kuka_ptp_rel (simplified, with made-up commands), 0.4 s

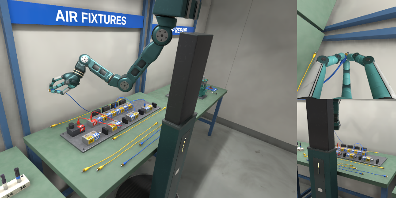R joints -33 24 96 31 -99 24, 514 383 289, 59 63 -51, 74 -16 65, 9, tips 0 -14 153, 8 5 150, -13 8 152. Torso joints 831. Base. Camera -463 875 730, 50 -76 -41, -80 -59 12

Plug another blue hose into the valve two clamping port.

PTP_REL {A1 2.77, A2 -8.36, A3 10.47, A4 -5.44, A5 -6.86, A6 -23.62}
GRIP(0.0)
